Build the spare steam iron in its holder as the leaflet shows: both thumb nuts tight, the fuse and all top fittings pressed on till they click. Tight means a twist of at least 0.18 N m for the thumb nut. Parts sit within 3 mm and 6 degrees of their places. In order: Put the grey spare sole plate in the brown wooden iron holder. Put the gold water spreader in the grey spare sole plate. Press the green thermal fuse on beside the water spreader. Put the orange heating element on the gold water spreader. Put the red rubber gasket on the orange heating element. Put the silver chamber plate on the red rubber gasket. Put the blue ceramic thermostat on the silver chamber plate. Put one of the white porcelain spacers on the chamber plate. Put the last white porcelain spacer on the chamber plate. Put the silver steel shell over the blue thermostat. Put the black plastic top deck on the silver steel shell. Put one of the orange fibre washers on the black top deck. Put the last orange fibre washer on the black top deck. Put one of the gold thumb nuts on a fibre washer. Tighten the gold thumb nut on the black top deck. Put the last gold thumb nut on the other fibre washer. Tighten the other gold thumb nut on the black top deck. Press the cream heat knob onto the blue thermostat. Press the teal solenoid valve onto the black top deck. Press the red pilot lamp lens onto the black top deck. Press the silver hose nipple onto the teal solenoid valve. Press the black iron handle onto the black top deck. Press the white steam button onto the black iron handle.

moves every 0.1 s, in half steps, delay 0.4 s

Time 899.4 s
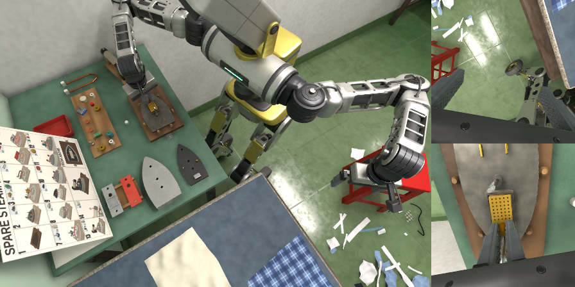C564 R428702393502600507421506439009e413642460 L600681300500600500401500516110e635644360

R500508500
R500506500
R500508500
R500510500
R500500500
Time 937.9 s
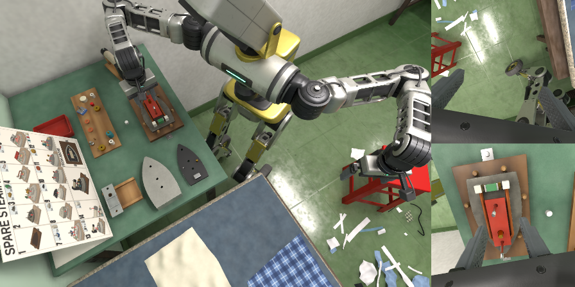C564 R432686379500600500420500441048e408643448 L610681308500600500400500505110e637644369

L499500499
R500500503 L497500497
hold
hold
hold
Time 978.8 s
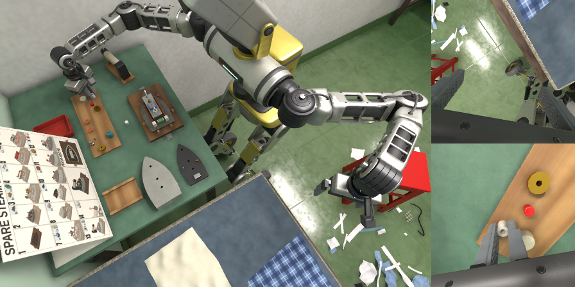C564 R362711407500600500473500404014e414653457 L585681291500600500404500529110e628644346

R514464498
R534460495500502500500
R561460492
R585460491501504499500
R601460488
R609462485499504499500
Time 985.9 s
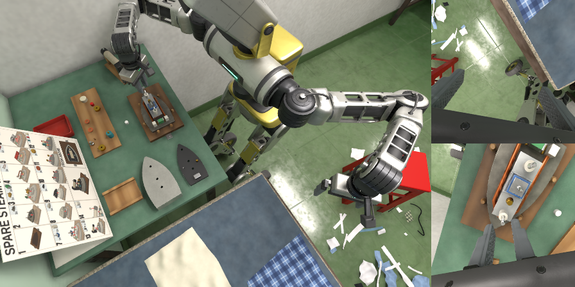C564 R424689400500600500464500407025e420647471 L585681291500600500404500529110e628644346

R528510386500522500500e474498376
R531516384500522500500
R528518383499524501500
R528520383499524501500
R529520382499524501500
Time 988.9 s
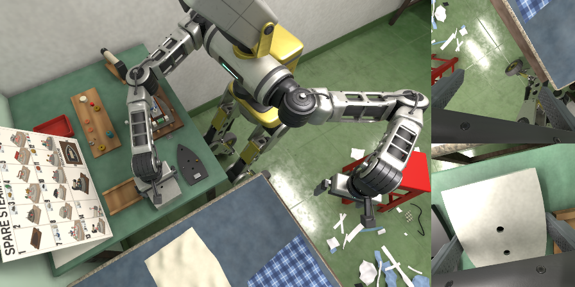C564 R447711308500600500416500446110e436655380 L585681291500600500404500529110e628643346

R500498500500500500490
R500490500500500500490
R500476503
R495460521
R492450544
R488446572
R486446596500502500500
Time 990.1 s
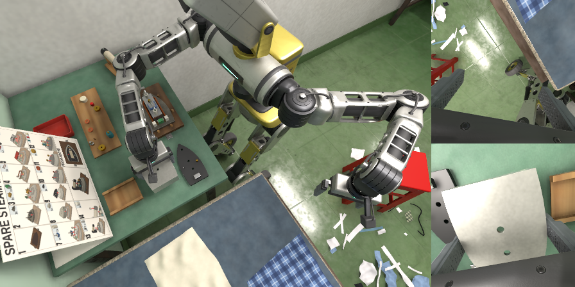C564 R444698323499600499415499447104e424649392 L585681291500600500404500529110e628643346

R482458615e481460611
R481466614501502499500
R481478611
R486496593503502500500
R491518569
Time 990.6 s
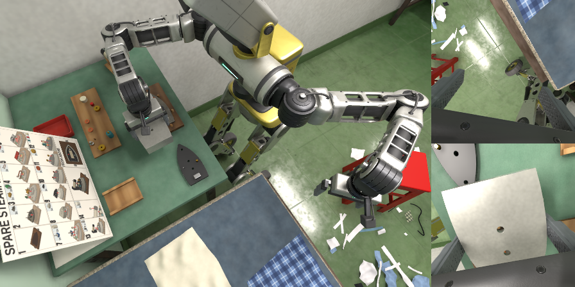C564 R439685354500600499415499448104e412644420 L585681291500600500404500529110e628643346

R493544539
R495560515
R498556504
R500542500
R500522500
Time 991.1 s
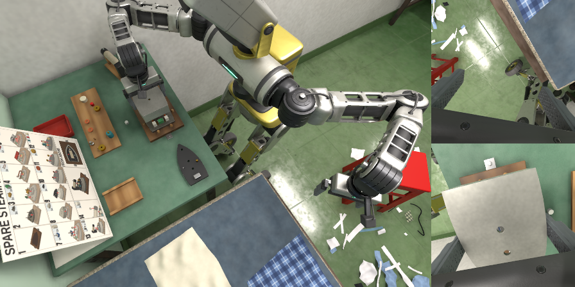C564 R435682381500600499414499450104e412642448 L585681291500600500404500529110e628644346

hold
hold
hold
R500502500
R501506499
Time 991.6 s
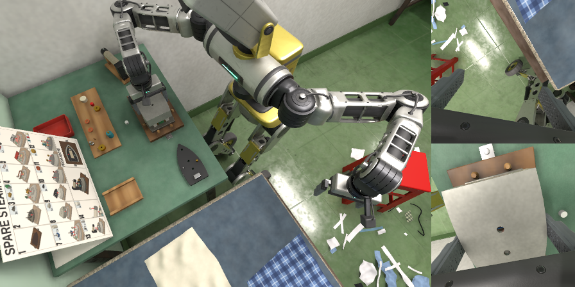C564 R434695383500600500414500450104e412648451 L585681291500600500404500529110e628644346

R503510500
R501510501
R500508500
R500506500
R500506500
R500506500
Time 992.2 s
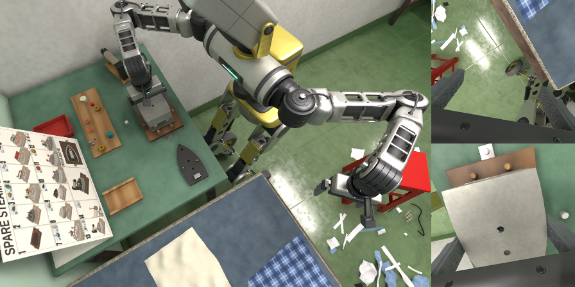C564 R434696383500600500414500449104e412649451 L585681291500600500404500529110e628644346

R500508500
R500508500
R500510500
R500510500
R500510500
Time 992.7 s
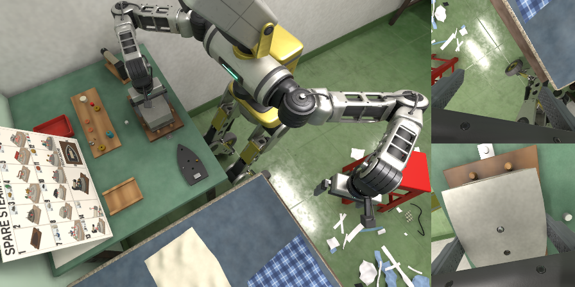C564 R434699383500600500414500450104e413650451 L585681291500600500404500529110e628644346

R500510500
R500510500
R500510500
R500508500
R500506500
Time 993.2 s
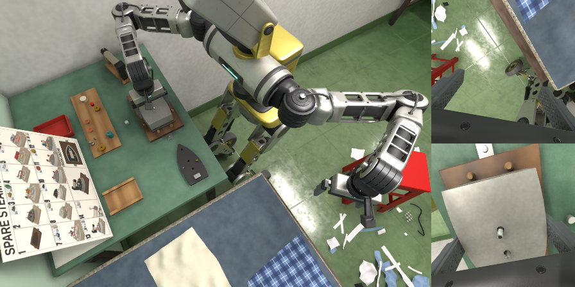C564 R434702383500600500414500450104e413651451 L585681291500600500404500529110e628644346

R500508500
R500510500
R500500500
hold
hold
hold
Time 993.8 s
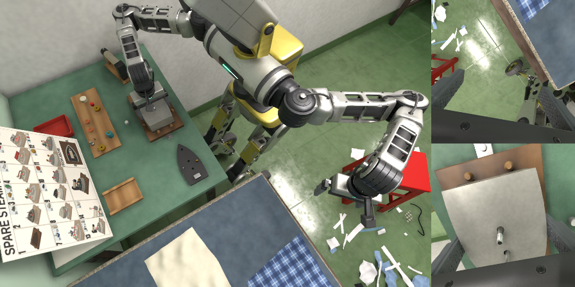C564 R434704383500600500414500450104e413652451 L585681291500600500404500529110e628644346

hold
hold
R500500500500500500514
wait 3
R500496500
R501486501
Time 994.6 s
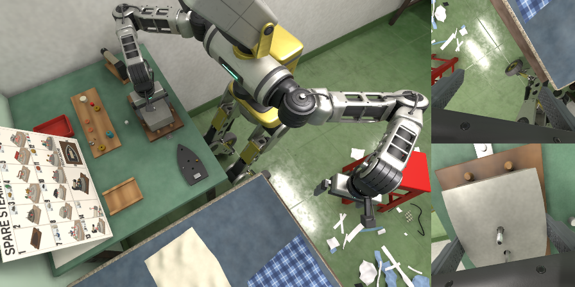C564 R434704383500600500414500450108e413652451 L585681291500600500404500529110e628644346

R501470501
R500456500
R503454492
R512468481
R527482461
R540494440
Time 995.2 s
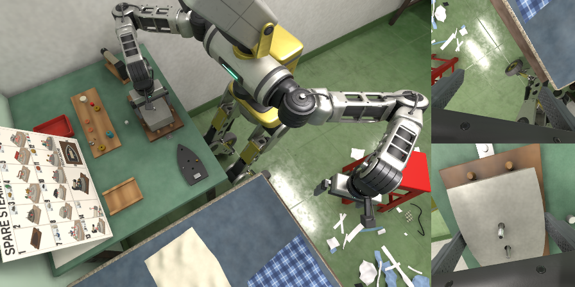C564 R435700383500600500414500450110e413651451 L585681291500600500404500529110e628644346

R553504423
R562510411
R565514406e514500380
R565516403
R564516404
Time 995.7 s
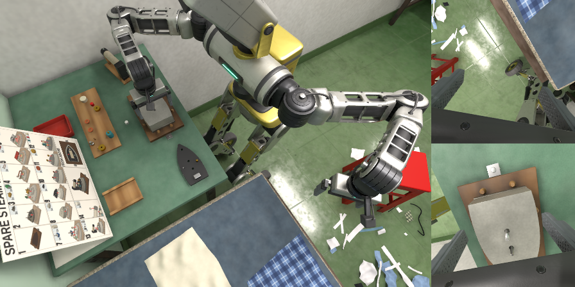C564 R439693377500600500414500450110e411648440 L585681291500600500404500529110e628644346

R565516406499498499500
R562516411
R556514420
R543512435
R528508454
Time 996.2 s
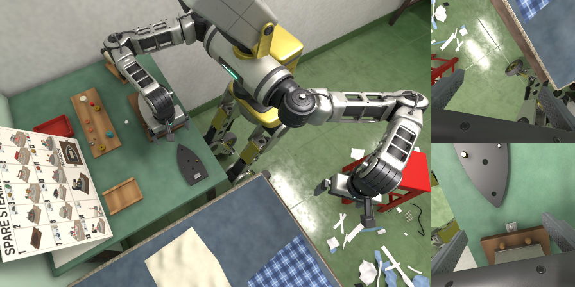C564 R458697349500600501414500450110e416649407 L585681291500600500404500529110e628644346

R516506474
hold
hold
hold
hold
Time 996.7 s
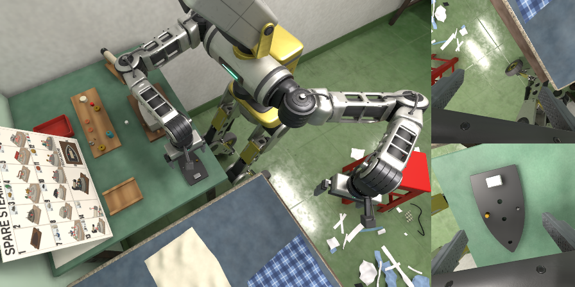C564 R471700330500600501414500449110e428650387 L585681291500600500404500529110e628644346

R500514500500500500488
R499532499
R499548499
R500556500
R500548500
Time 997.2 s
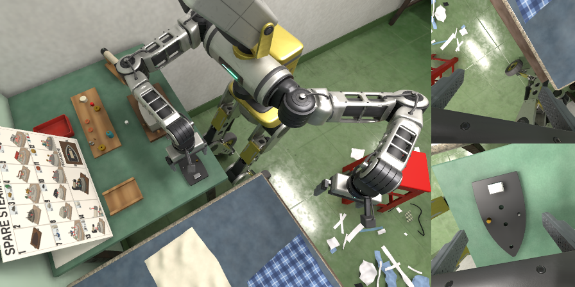C564 R472700329500600500414500449110e429650386 L585681291500600500404500529110e628644346

R500532500
R500516500
hold
hold
R500500500500500500460
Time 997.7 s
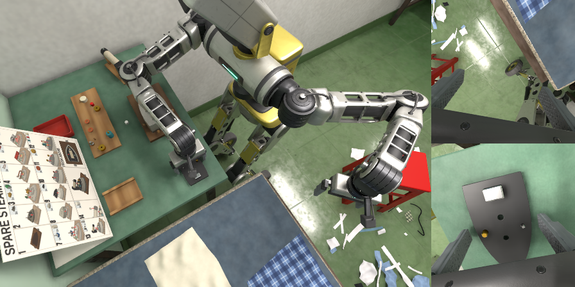C564 R472712328500600500414500449098e429656387 L585681291500600500404500529110e628644346

R500500500500500500460
R500500500500500500460
R500498500500500500490
R500498500500500500490
R500488500500500500490
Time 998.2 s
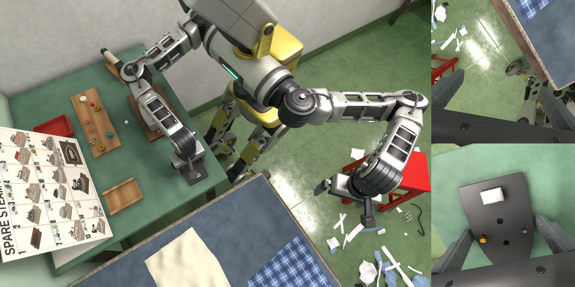C564 R472714328500600500414500449082e430657387 L585681291500600500404500529110e628644346

R499474501
R493454510
R484436524
R467426547
R450428572
R439440590
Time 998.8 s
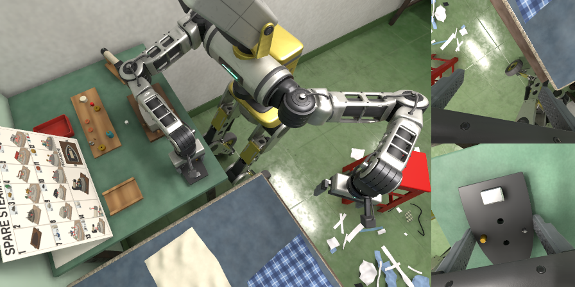C564 R472712328500600500414500449082e429656387 L585681291500600500404500529110e628644346

R435454597
R432462600
R430466601
R430470601
R430476601501502501500
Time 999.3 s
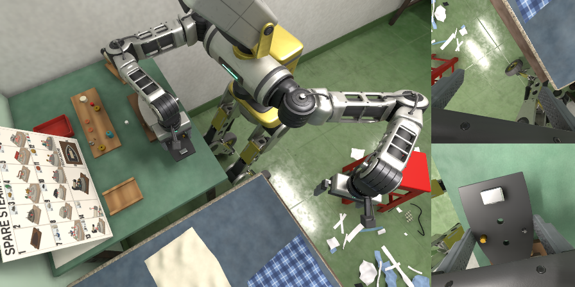C564 R462694343500600499414500449082e419647401 L585681291500600500404500529110e628644346

R438488594
R448502579
R466518551
R481524526
R493518510
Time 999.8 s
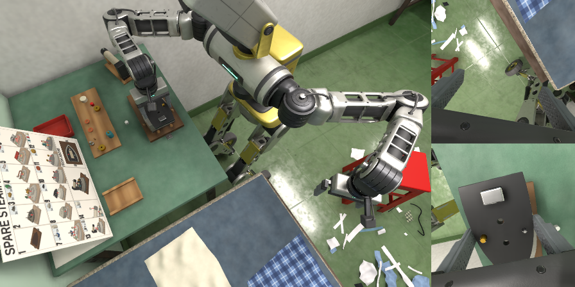C564 R441684373499600499414499450082e411644434 L585681291500600500404500529110e628644346

R497506503
hold
hold
R500502500
R500506500
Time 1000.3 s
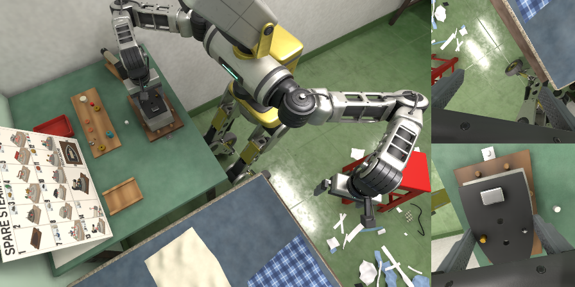C564 R434688383500600500414499450082e412647451 L585681291500600500404500529110e628644346

R501508501
R500510500
R500510500
R500508500
R500506500
R500506500
R500506500
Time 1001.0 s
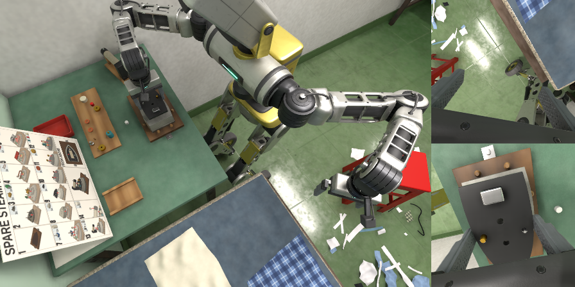C564 R434690383500600500414500450082e412648451 L585681291500600500404500529110e628644346

R500508500
R500510500
R500510500
R500510500
R500510500
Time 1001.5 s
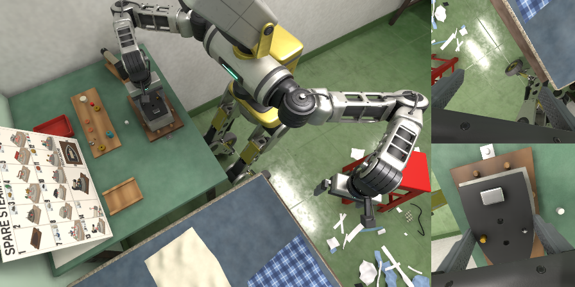C564 R434692383500600500414500450082e412649451 L585681291500600500404500529110e628644346

R500512500
R500512500
R500510500
R500506500
R500508500
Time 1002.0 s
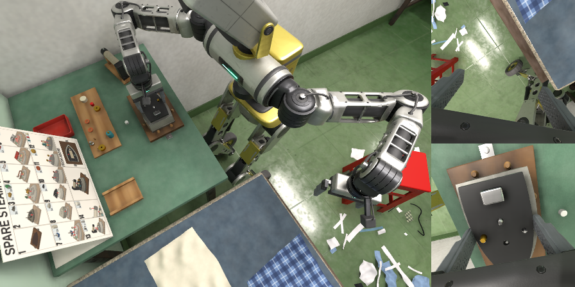C564 R434695383500600500414500450082e413650452 L585681291500600500404500529110e628644346

R500510500
R500500500
hold
hold
hold
hold
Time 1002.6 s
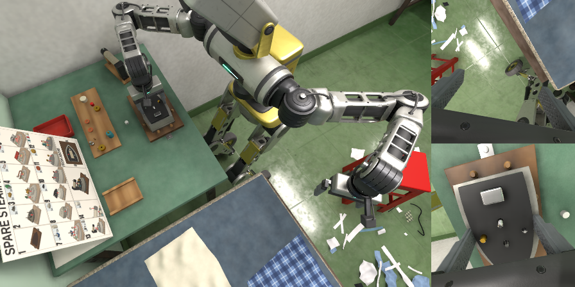C564 R434697383499600500414499450082e413651452 L585681291500600500404500529110e628644346

hold
R500500500500500500514
R500500500500500500508
hold
hold
hold
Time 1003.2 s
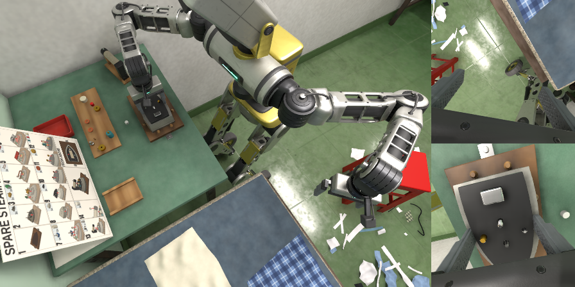C564 R434697383500600500414500450084e413651452 L585681291500600500404500529110e628644346

R500492500
R500484500
R500478500
R500478500
hold
R500496500
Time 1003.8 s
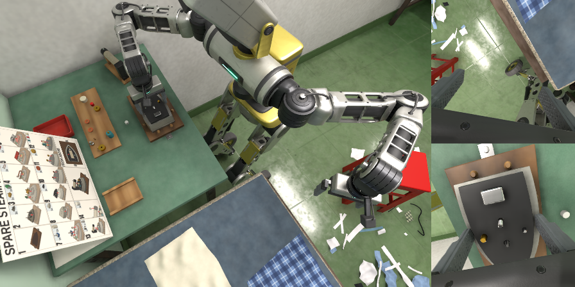C564 R434696383500600500414500450090e413650452 L585681291500600500404500529110e628644346

hold
hold
R500486500500500500460
R494474500500500500460
R477476496500500500460
R455484496501500499478
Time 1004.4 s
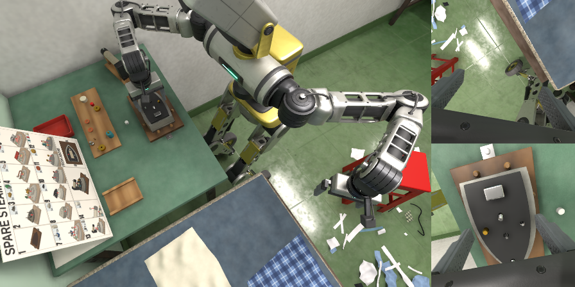C564 R434692383500600500414500450090e412649451 L585681291500600500404500529110e628644346

R427496492
R404506488
R390512488
R386516486499502501500
R383520486
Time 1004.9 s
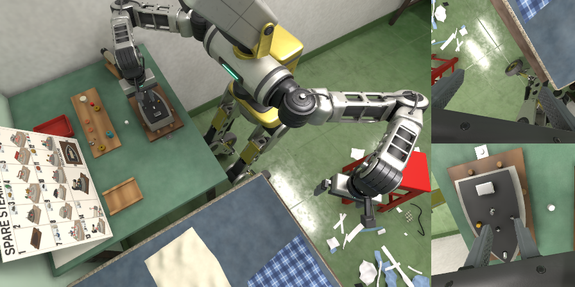C564 R429687383500600500414500450032e412647451 L585681291500600500404500529110e628644346

R383520486
R383520486
R386520486
R394518487500502503500
R407516488
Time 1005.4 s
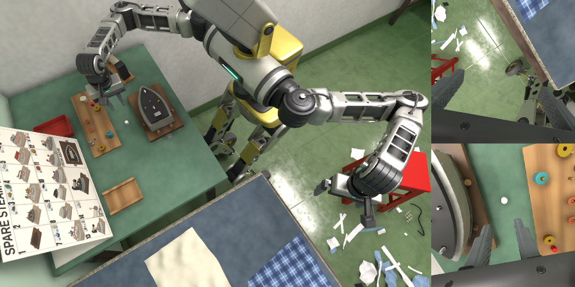C564 R400690379501600500413501451032e412649449 L585681291500600500404500529110e628644346

R431512491
R455506493
R477502496
hold
hold
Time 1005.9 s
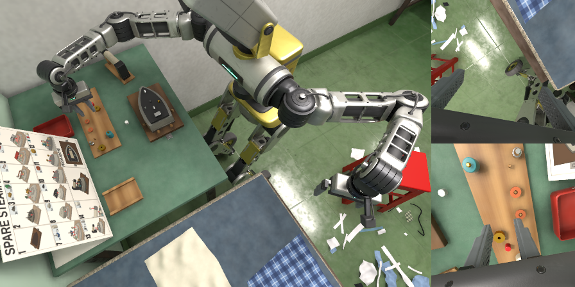C564 R370695376501600500413501451032e411649435 L585681291500600500404500529110e628644346

R500500500500500500500
hold
hold
R500516497
R500534497
R500550500
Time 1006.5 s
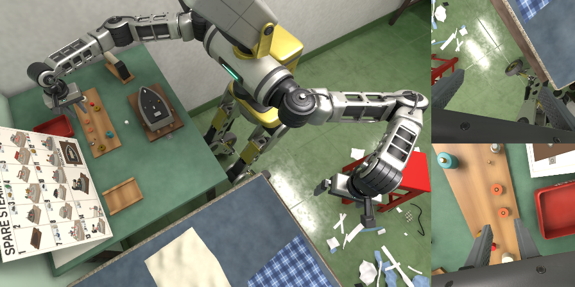C564 R364696375500600500413500451032e411648430 L585681291500600500404500529110e628644346

R500556500
R500548500
R500532500
R500514500
R500504500
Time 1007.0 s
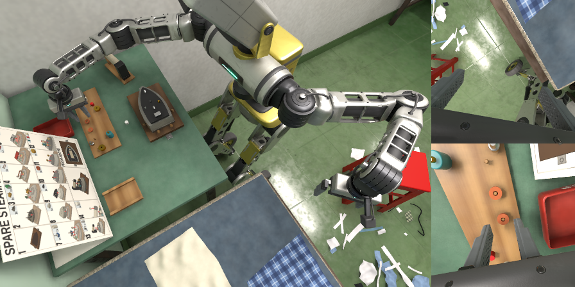C564 R364704375500600500413500451032e411651430 L585681291500600500404500529110e628644346

hold
hold
R500500500500500500468
hold
hold
hold
